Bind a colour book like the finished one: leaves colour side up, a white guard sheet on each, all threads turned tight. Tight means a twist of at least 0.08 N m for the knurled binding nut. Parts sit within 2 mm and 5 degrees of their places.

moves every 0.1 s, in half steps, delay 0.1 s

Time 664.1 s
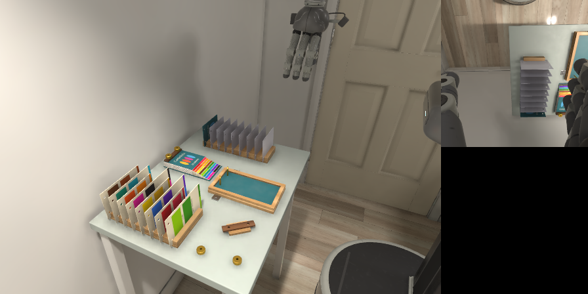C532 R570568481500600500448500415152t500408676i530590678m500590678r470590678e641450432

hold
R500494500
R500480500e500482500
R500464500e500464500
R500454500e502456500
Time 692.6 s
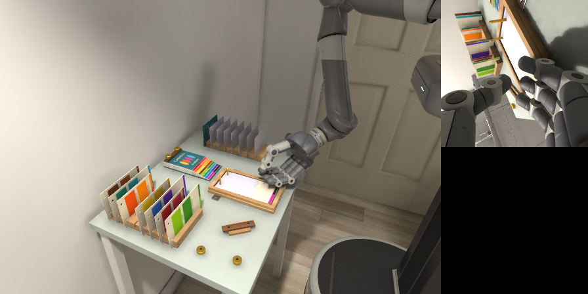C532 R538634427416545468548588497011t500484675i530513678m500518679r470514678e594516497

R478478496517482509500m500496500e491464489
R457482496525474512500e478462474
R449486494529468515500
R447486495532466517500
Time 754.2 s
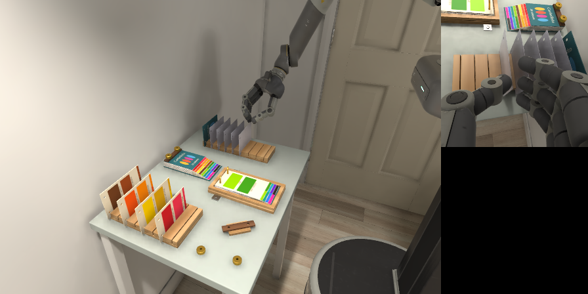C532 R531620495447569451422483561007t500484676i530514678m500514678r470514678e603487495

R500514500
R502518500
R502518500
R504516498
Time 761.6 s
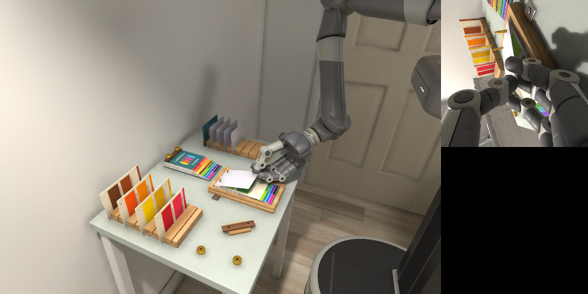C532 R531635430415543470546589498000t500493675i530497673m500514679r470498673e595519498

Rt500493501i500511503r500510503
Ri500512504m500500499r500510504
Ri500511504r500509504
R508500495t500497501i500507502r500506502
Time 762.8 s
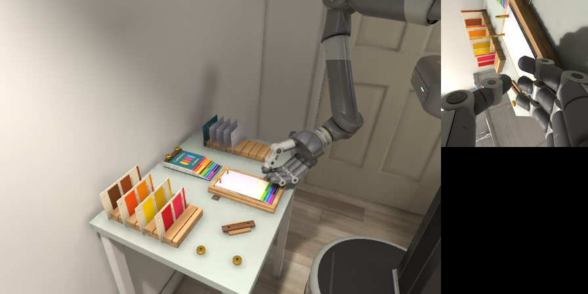C532 R538631426415542469544590501007t500484676i530513678m500514678r470514678e597518499

R422472505527466516500e475446470
R414476508530464517500
R414478508530464517500
R416480505532466517500
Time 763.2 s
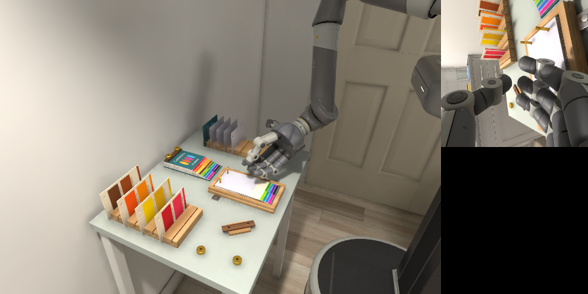C532 R520625427420540455528591531007t500484676i530514678m500514678r470514678e590504491

R416484503534466517500
R416486505534466517500
R418486505534468517500
R418486503536470517500
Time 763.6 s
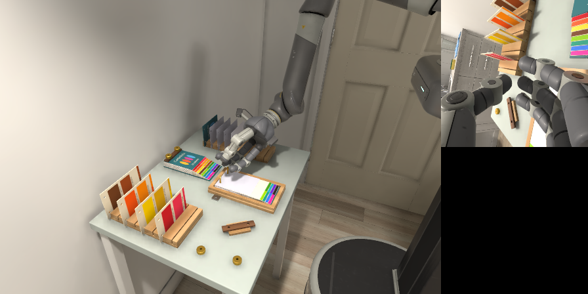C532 R501621428428542445504582558007t500484676i530514678m500514678r470514678e582500482

R418488501536470517500
R418490501536470519500
R420492501536470519500
R422492501538472519500
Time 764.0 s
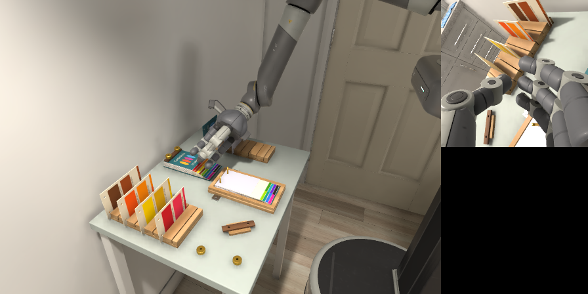C532 R483619428436549441477562575007t500484676i530514678m500514678r470514678e575500472

R422492499538472519500
R423496497538472519500
R423496497536472519500
R423496497536472519500
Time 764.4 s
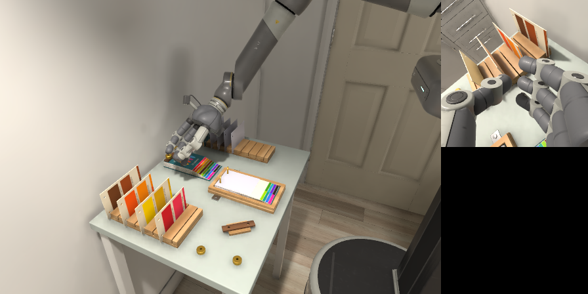C532 R466618428442557442452534581007t500484676i530514678m500514678r470514678e568504461

R425496495538472521500
R427498492538472521500
R429500494536474519500
R437502496532476517500
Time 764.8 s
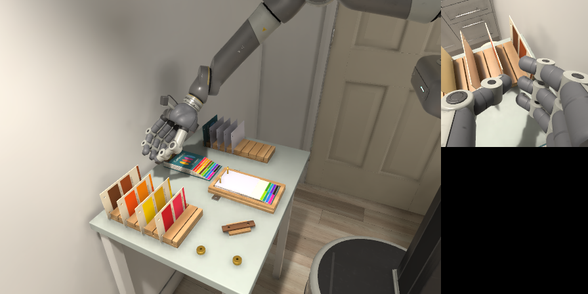C532 R449618427446564446431503573007t500484676i530514678m500514678r470514678e562513450

R447504495525480514500
R463508495517486511500
R478510498513490507500
R488508501
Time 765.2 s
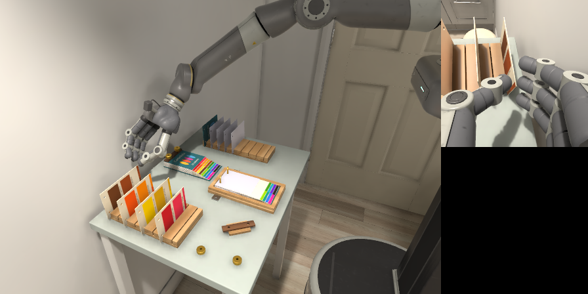C532 R440619426447568449423486562007t500484676i530514678m500514678r470514678e559521444

hold
hold
R502498500500500502500
hold
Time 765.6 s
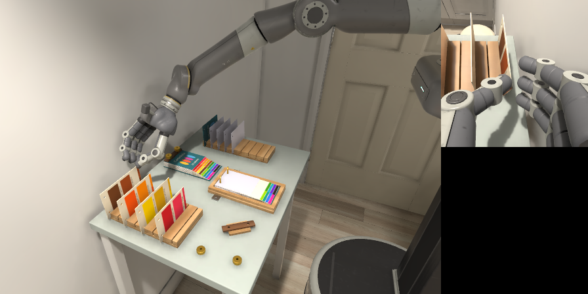C532 R438620426447569450422483560007t500484676i530514678m500514678r470514678e559524443

R500500500
R500502500
R500510500
R500518500
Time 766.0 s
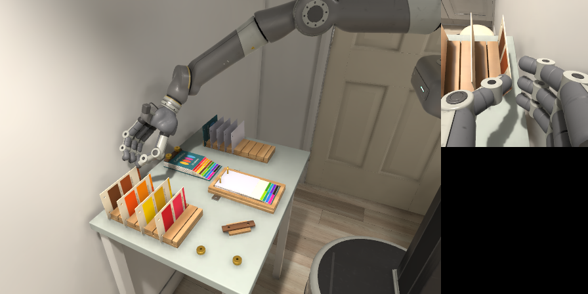C532 R438620426447569450422483560007t500484676i530514678m500514678r470514678e559525443

R502522498
R504518498
R506514497
R508512497
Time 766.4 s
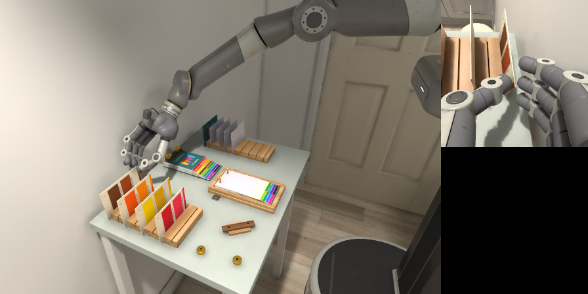C532 R439624426447569450422483560007t500484676i530514678m500514678r470514678e559528444

R506506497
hold
hold
hold
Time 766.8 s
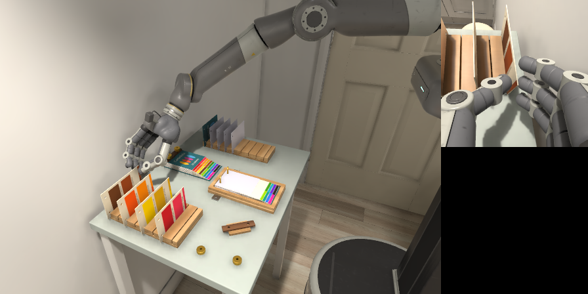C532 R439626425447569450422483560007t500484676i530514678m500514678r470514678e559527444

Rt500504500i500496500m500494499r500496500
R500500500
Rt500504500i500496500m500495500r500496500
Rt500504500i500496500m500496500r500496500
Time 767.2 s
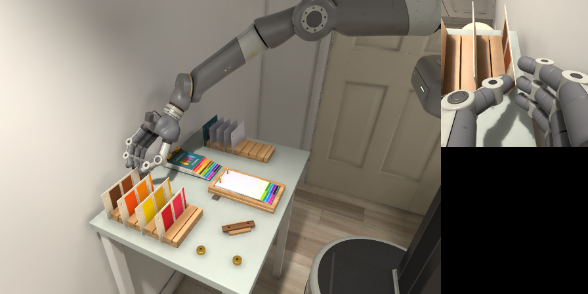C532 R439626425447569450422483560000t500487676i530511678m500510678r470511678e559527444

Rt500499500i500499500m500501500r500499500
Rt500507497i500498499m500496498r500498499
R500498500t500515493i500494497m500492496r500494497
R500492500t500520490i500491496m500488495r500491496
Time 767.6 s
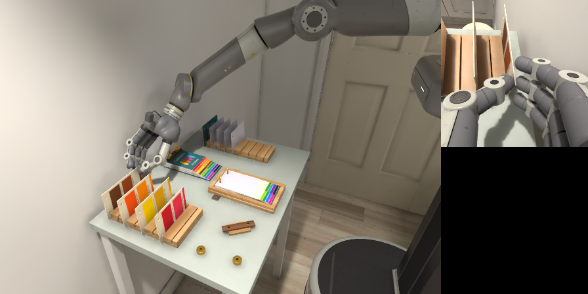C532 R439626425447569450422483560000t500490675i530508677m500510678r470507677e559527444

R500480500
R500470500i500495498m500485494r500495498
R500458500t500515492i500497499m500483493r500497499
R500446500
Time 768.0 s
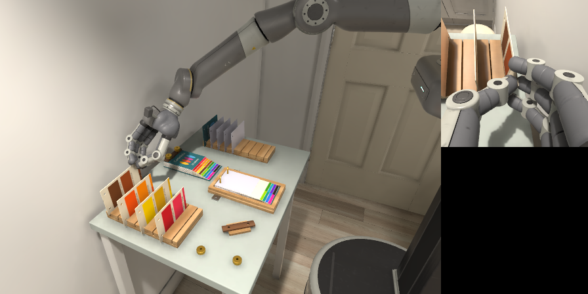C532 R439620425447569450422483560000t500493674i530500674m500512678r470500674e559521444

R507442505496504498500
R519452514488510497500t500515493
R534462523476518496500m500482493
R547466528465524495500
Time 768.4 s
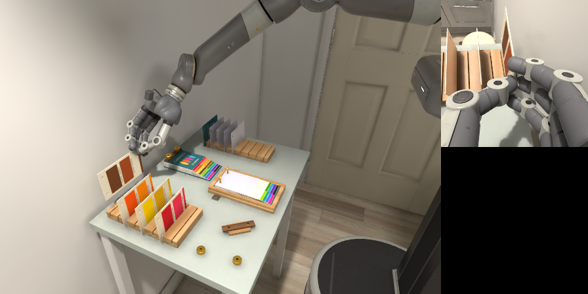C532 R443609428444565448427490567000t500493674i530499673m500512678r470498673e562508449

R559474527461526491500
R566482522459526490500e536460561
R570494518459526488500
R572502516459526486500i500499500m500480492r500499500
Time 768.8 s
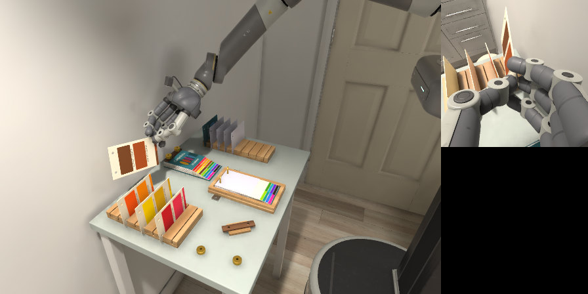C532 R457604433436553444443517580000t500493674i530499673m500512679r470498673e571498464

R573508512457524486500
R577514507457524486500
R581520503458524484500
R580522499460522483500
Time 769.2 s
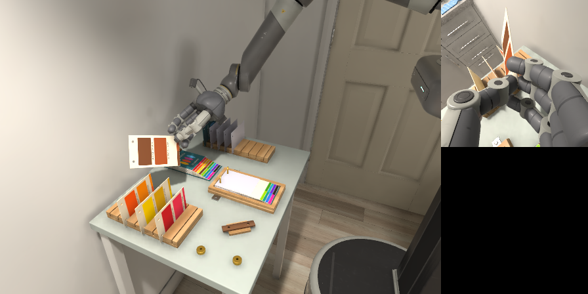C532 R472606434431543442460545580000t500493674i530498673m500512679r470498673e577497474

R582526497460522483500
R584528495460524483500
R586528492460524483500
R587528488462524483500
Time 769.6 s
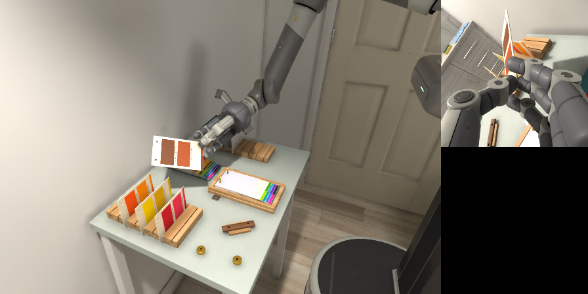C532 R490612434425535444482571568000t500493674i530498673m500512679r470498673e585499484

R589530486464524483500
R589530484464524481500
R589528484464526481500
R591528482464526483500
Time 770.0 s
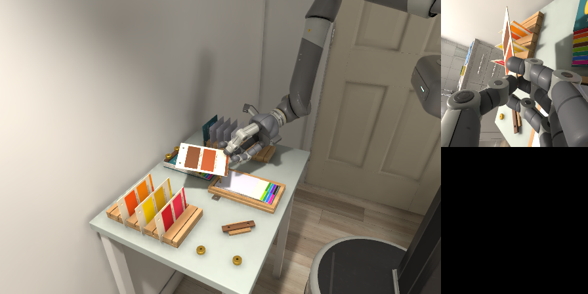C532 R510618431419531450505588546000t500493674i530498673m500512679r470498673e592506493

R591526480466526483500
R591524480468528481500m500479491e541552536
R587522480470528483500
R577520483475524484500
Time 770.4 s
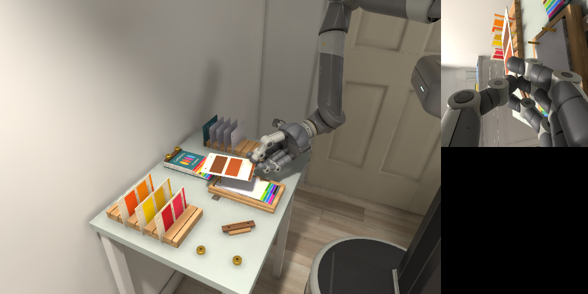C532 R532624426413531462527595516000t500493674i530498673m500512679r470498673e603519504

R559520487479520488500
R541518488485514491500
R526512494492508495500
R510506499
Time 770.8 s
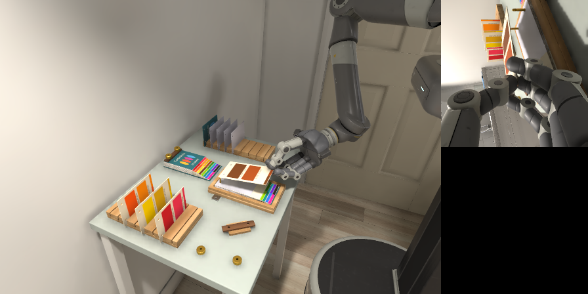C532 R542628424411533469535594501000t500493674i530498673m500512679r470498673e607527506

R502502500
hold
hold
R490502503
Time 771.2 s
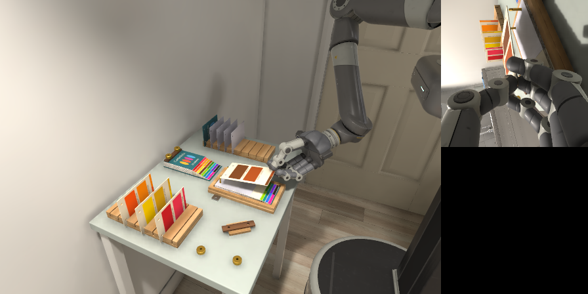C532 R543628424411534469535594501000t500493674i530498673m500512679r470498673e607527507

R483504508502502502500t500514493m500478490
R483506510
R487506507502502500500
R490510505
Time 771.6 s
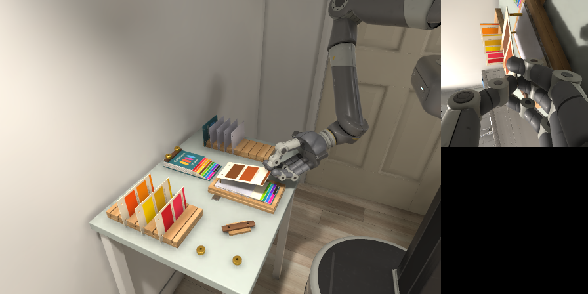C532 R540629426411533470534594502000t500493674i530498673m500511679r470498673e606528506

R494512503
R500512500
R502510500
R500510500498500498500
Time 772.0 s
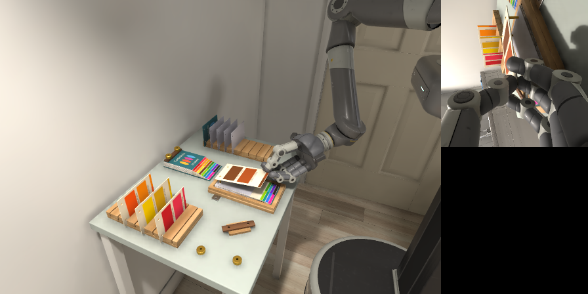C532 R539632426410533471534594502000t500493675i530498673m500511679r470498673e605530505

R498508498497500494500e502498502
R498506498497500492500e496490498
R498506500495500492500
R498506500
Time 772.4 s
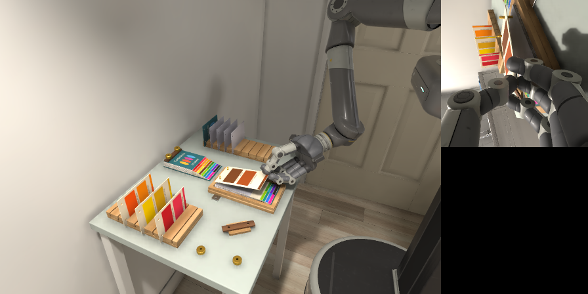C532 R538634426412537470539592499000t500493675i530498673m500511679r470498673e604529505

R498502500500500498500
R500500500500500498500
R500500500
Rt500513494m500477490
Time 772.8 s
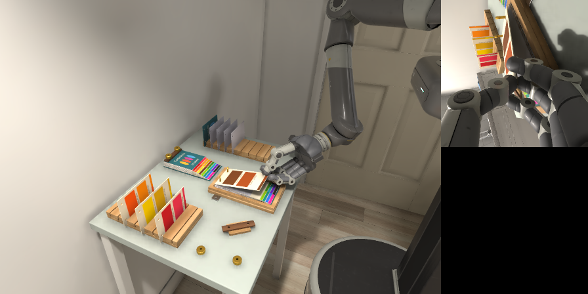C532 R538634426413538469540592499000t500493674i530498673m500511679r470498673e604528504

hold
Rt500510495m500483492
Rt500504498m500494498
Rt500500499i500501500m500501500r500501500
Rt500498500i500502500m500502500r500502500
Rt500497499i500504500m500503499r500504500
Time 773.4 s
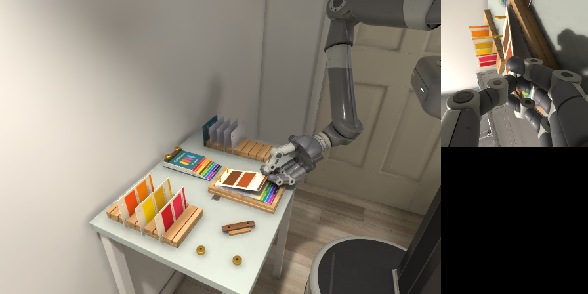C532 R538634426413538469540592499000t500491675i530499673m500513679r470498673e604528504

Rt500496499i500505500m500504499r500505500
Rt500495501i500509503r500510503
Rt500495501i500510504m500502500r500511504
R502500500i500509504r500510504
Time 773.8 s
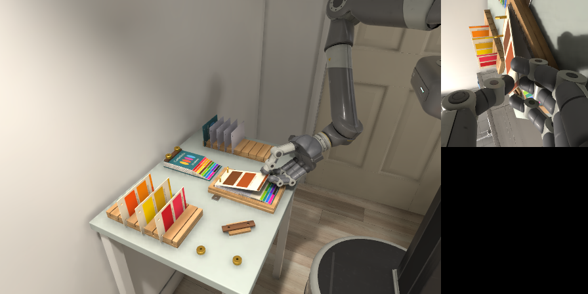C532 R538634426413538469540592499007t500486675i530507675m500517678r470507675e604528504

R510500495i500506502m500499500
R517500490i500504501
R525500488r500502501
R531496485
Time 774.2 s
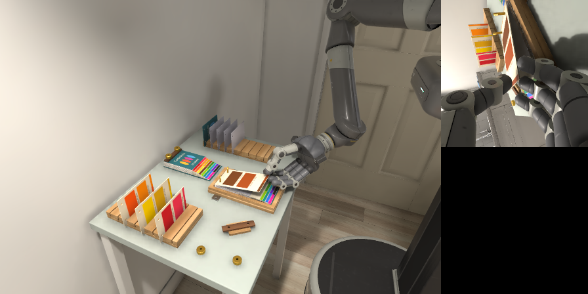C532 R541634424413538469540592499009t500484675i530513678m500516678r470513677e604529505

R529488487m500499500
R524482494500498502500m500498500
R511482511508492505500
R499484532517484509500
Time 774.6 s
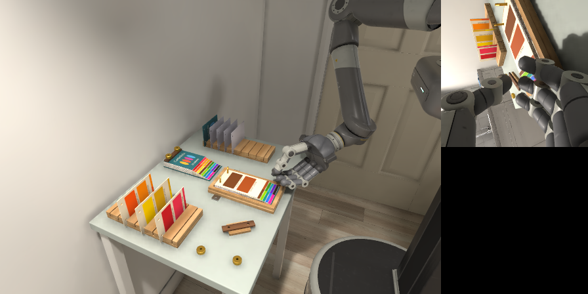C532 R546631423413537468539592502007t500484675i530514678m500515678r470514678e607528506

R490488549525476514500
R487490561532472517500e512442505
R486490568536470517500
R488488569538470517500
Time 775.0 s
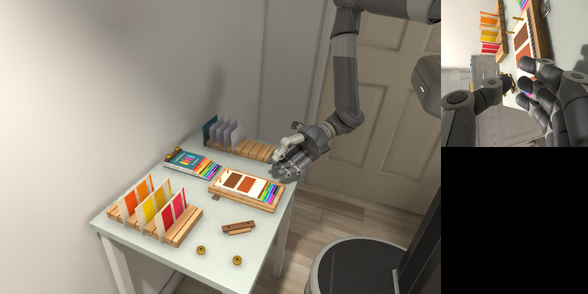C532 R544628436416536459525592530007t500484675i530514678m500514678r470514678e609515507

R488486567537472515500
R486484566537472515500
R486482568539472515500
R488482567539474513500
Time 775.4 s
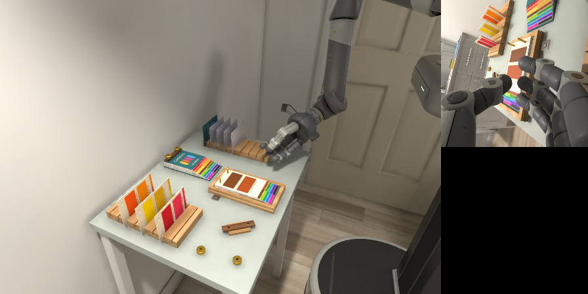C532 R541625451421540453504580560007t500484675i530514678m500514678r470514678e609502504

R488480565539474513500
R486478564539474513500
R484478566539474515500
R486478564539472515500
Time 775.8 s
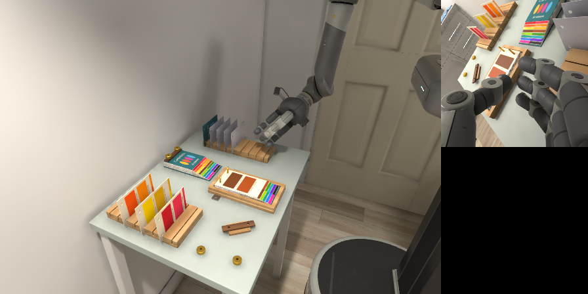C532 R539621465427547450483558580007t500484675i530514678m500514678r470514678e609491501

R483476562539472513500
R481476560539472513500
R481478558537472513500
R479480558537470513500
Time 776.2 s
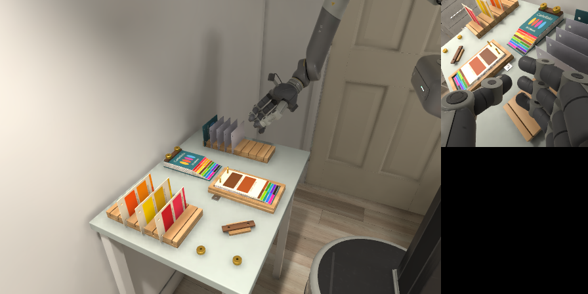C532 R535616479433555450460530587007t500484675i530514678m500514678r470514678e609484497

R477482558537468513500
R475484554537468513500
R474492550535468511500
R472498549533466511500
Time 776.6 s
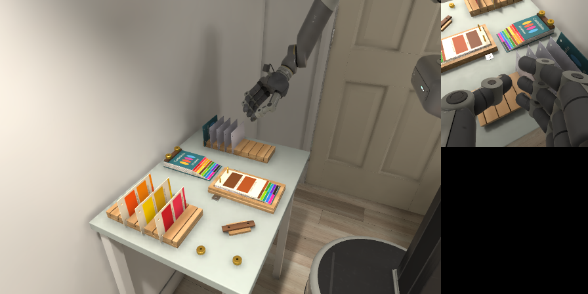C532 R530613491440563451437501578007t500484675i530514678m500514678r470514678e607482495

R471510541529468509500
R475524532525474508500
R484532520516482505500
R491532509508490503500
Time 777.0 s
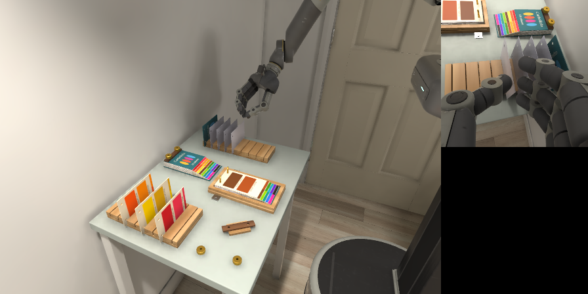C532 R525616498446568451424485563007t500484675i530514678m500514678r470514678e604486495

R496520504
hold
hold
hold
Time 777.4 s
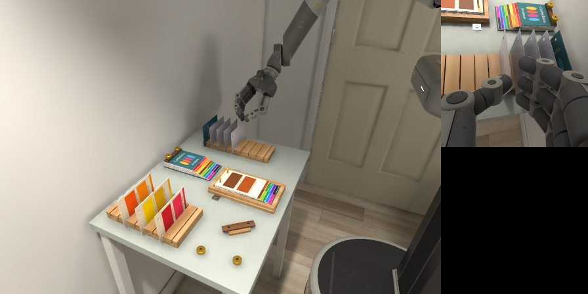C532 R525620499447568451422483560007t500484675i530514678m500514678r470514678e602491496

R498510500
R500518498
R502522498
R504518498
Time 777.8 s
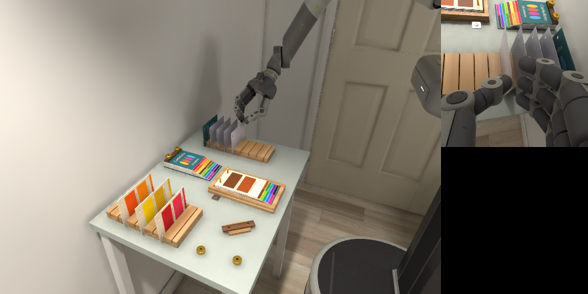C532 R525623499447569451422483560007t500484675i530514678m500514678r470514678e602493497

R506514497
R508512495
hold
hold
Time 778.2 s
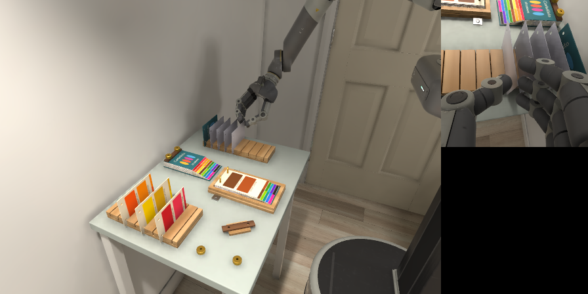C532 R526626498446568451422483561007t500484675i530514678m500514678r470514678e602495498

hold
Rt500504500i500496500m500495500r500495500
hold
Rm500495500r500495500
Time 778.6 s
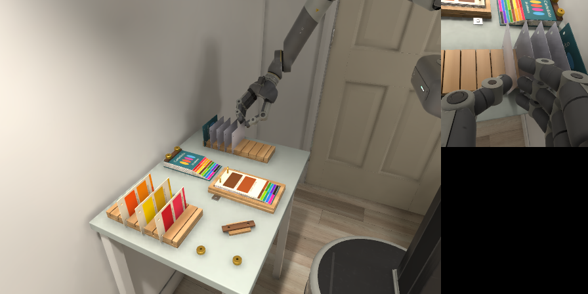C532 R526626498446569451422483561001t500486675i530511678m500511678r470511678e602495498

Rt500504501i500496501m500495500r500496500
Rt500502499i500499500m500498499r500498499
Rt500510495i500496498m500494497r500495497
R500498500t500517491i500492496m500490495r500492496
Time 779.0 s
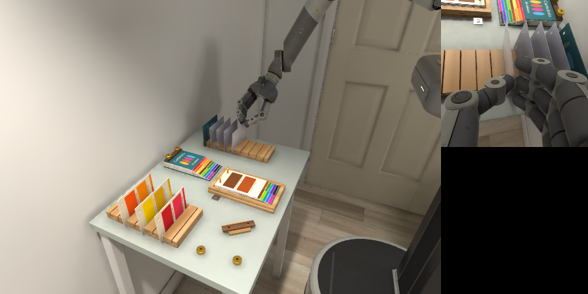C532 R526626498446569451422483561000t500489675i530508678m500510678r470506677e602494498

R500492500t500519490i500492496m500488495r500491496
R500482500i500493497m500486494
R500470500t500515492
R500458500m500483493r500498499
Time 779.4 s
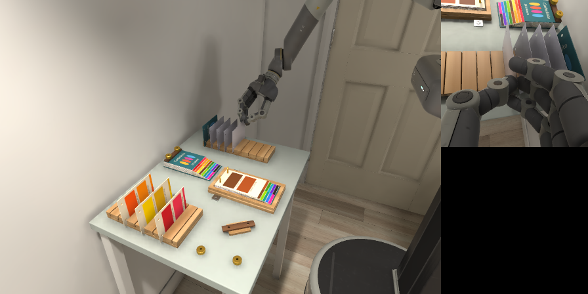C532 R526622498446569451422483561000t500493674i530500674m500511678r470498673e603491497

R500446500
R501452492496504498500i500499500r500499500
R504476476488514495500
R506498459477524492500
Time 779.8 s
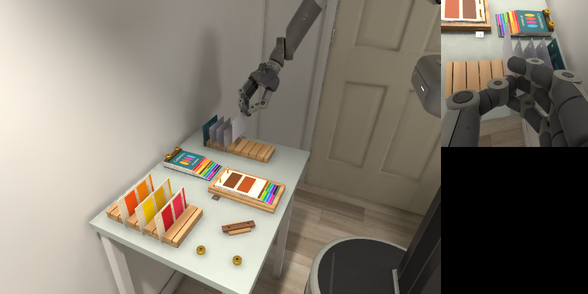C532 R526613496445568451425487565000t500493674i530499674m500511678r470497673e605484494

R507510447469530491500
R509516439463534489500
R511520439461534487500
R511520439461534485500
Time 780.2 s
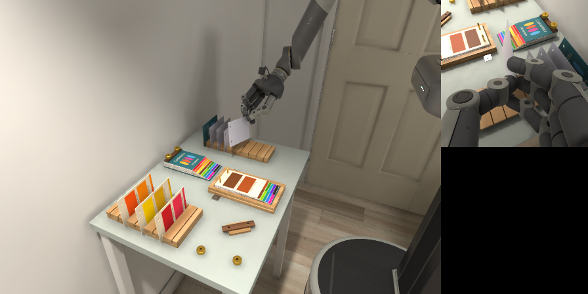C532 R527615485439560449441508580000t500493674i530499674m500511678r470497673e606484495

R511522439461532485500
R511522441461530485500
R511520443461530487500
R511518441459530488500
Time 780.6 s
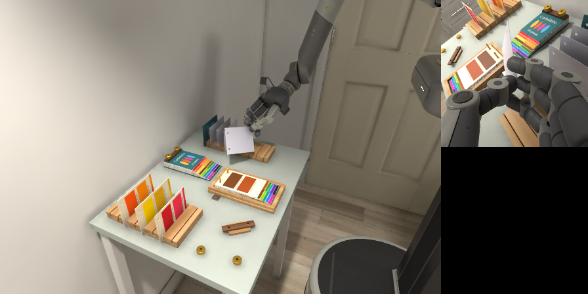C532 R530620470431551448467543584000t500493674i530499674m500511678r470497673e606491499

R511518441459530486500e495534510
R511516441459528486500
R511516441459528486500
R511514443459530486500
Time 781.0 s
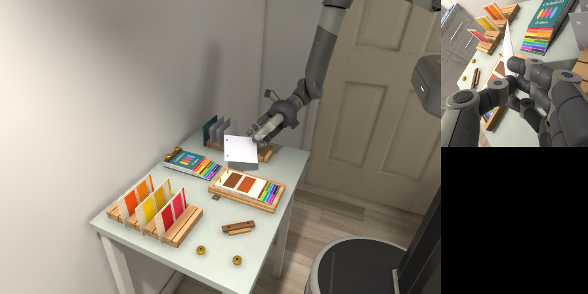C532 R532623458426543449489568573000t500493674i530499674m500511678r470497673e605497500

R511512443459530486500t500514493m500482492
R509512441459530486500
R509510441459530486500
R511508441461530485500
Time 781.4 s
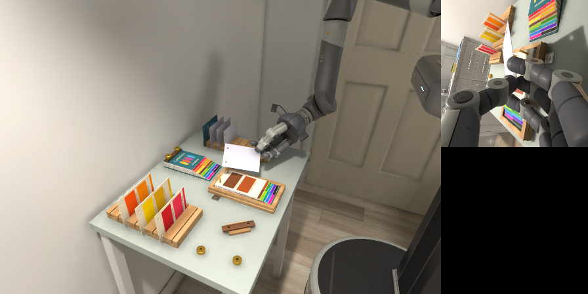C532 R534626444418535455515589543000t500493674i530499674m500511678r470497673e605509504

R509506441461530485500
R507504443463530487500
R506504449469526487500
R504506459475520490500
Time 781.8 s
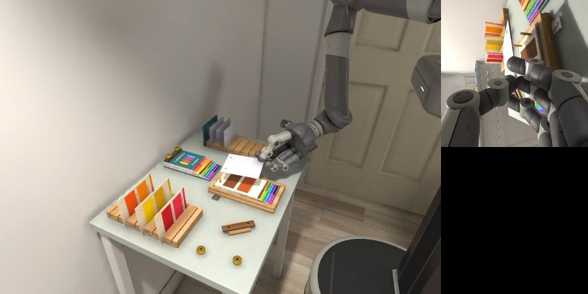C532 R535627433413533464529594515000t500493674i530499674m500511678r470497673e605517505

R503512470483516493500
R502510482490510495500
hold
hold
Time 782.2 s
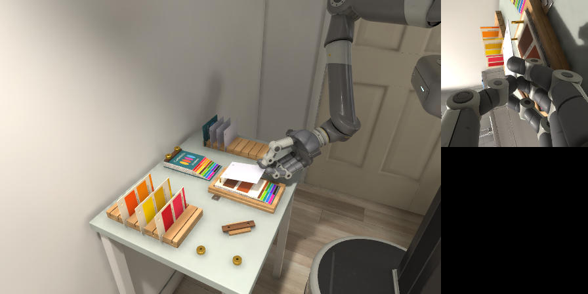C532 R536629427411533469535594501000t500493674i530499674m500511678r470497673e604525504

hold
R490502505
R483504510500502500500
R481506510
R485508507502502500500t500514494m500481492r500499500
